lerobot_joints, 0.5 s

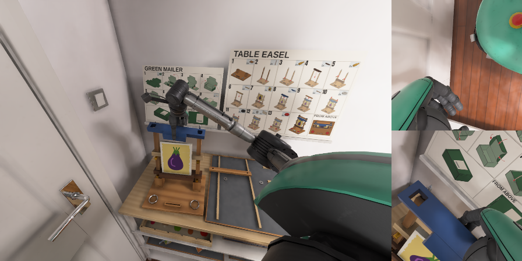R joints 56 47 -38 105 41 -104 65, 525 -264 1133, -5 12 -99, 84 -53 -11, 51, tips 15 13 124, 24 83 125, 6 74 124, -10 43 56, -22 42 51. L joints -12 9 5 32 -2 -25 -4, 4 360 482, -68 16 -72, -73 -9 67, 25, tips 15 -27 124, 21 -67 126, 4 -66 125, -12 -68 122, -27 -70 109. Torso joints 371. Base. Head -36 31. Camera 83 -52 1451, 68 -50 -53, -59 -81 1
{"right_j1.pos": 55.7, "right_j2.pos": 46.5, "right_j3.pos": -37.6, "right_j4.pos": 104.7, "right_j5.pos": 41.4, "right_j6.pos": -103.8, "right_j7.pos": 65.4, "right_grip.pos": 53, "right_thumb_x.pos": 15.4, "right_thumb_y.pos": 12.6, "right_thumb_z.pos": 124.3, "right_index_x.pos": 24.2, "right_index_y.pos": 82.7, "right_index_z.pos": 124.8, "right_middle_x.pos": 6.0, "right_middle_y.pos": 73.8, "right_middle_z.pos": 123.9, "right_ring_x.pos": -9.9, "right_ring_y.pos": 42.7, "right_ring_z.pos": 55.6, "right_little_x.pos": -21.9, "right_little_y.pos": 41.7, "right_little_z.pos": 50.6, "left_j1.pos": -11.9, "left_j2.pos": 9.4, "left_j3.pos": 5.4, "left_j4.pos": 32.4, "left_j5.pos": -1.6, "left_j6.pos": -25.1, "left_j7.pos": -4.1, "left_grip.pos": 26, "left_thumb_x.pos": 15.2, "left_thumb_y.pos": -26.7, "left_thumb_z.pos": 124.3, "left_index_x.pos": 20.9, "left_index_y.pos": -66.8, "left_index_z.pos": 125.7, "left_middle_x.pos": 4.2, "left_middle_y.pos": -66.5, "left_middle_z.pos": 124.9, "left_ring_x.pos": -12.4, "left_ring_y.pos": -67.6, "left_ring_z.pos": 121.7, "left_little_x.pos": -27.4, "left_little_y.pos": -69.6, "left_little_z.pos": 109.0, "t1.pos": 371.0, "forward.pos": 0.0, "left.pos": 0.0, "turn_left.pos": 0.0, "pan.pos": -35.9, "tilt.pos": 31.0}

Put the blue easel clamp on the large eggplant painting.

{"right_j1.pos": 55.5, "right_j2.pos": 46.6, "right_j3.pos": -37.2, "right_j4.pos": 105.9, "right_j5.pos": 41.8, "right_j6.pos": -104.5, "right_j7.pos": 65.8, "right_grip.pos": 37, "right_thumb_x.pos": 14.8, "right_thumb_y.pos": 29.3, "right_thumb_z.pos": 122.2, "right_index_x.pos": 23.5, "right_index_y.pos": 71.9, "right_index_z.pos": 124.2, "right_middle_x.pos": 5.9, "right_middle_y.pos": 72.9, "right_middle_z.pos": 123.6, "right_ring_x.pos": -10.1, "right_ring_y.pos": 42.7, "right_ring_z.pos": 56.0, "right_little_x.pos": -21.3, "right_little_y.pos": 41.3, "right_little_z.pos": 50.9, "left_j1.pos": -11.8, "left_j2.pos": 9.4, "left_j3.pos": 5.4, "left_j4.pos": 32.2, "left_j5.pos": -1.6, "left_j6.pos": -24.9, "left_j7.pos": -4.1, "left_grip.pos": 26, "left_thumb_x.pos": 15.4, "left_thumb_y.pos": -26.4, "left_thumb_z.pos": 124.3, "left_index_x.pos": 20.9, "left_index_y.pos": -66.7, "left_index_z.pos": 124.9, "left_middle_x.pos": 4.1, "left_middle_y.pos": -65.8, "left_middle_z.pos": 124.9, "left_ring_x.pos": -12.4, "left_ring_y.pos": -67.5, "left_ring_z.pos": 121.7, "left_little_x.pos": -27.3, "left_little_y.pos": -70.2, "left_little_z.pos": 109.2, "t1.pos": 371.1, "forward.pos": 0.0, "left.pos": 0.0, "turn_left.pos": 0.0, "pan.pos": -35.8, "tilt.pos": 31.1}
